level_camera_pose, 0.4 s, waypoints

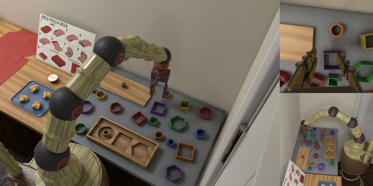R 107 1160 936, -2 100 -2, 94 1 -35, 52. Base. Camera 1253, 0 78 63, 100 0 0
R527790484498600498594501465052 B500500500

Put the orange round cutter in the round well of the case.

R542794496499600499594501465052
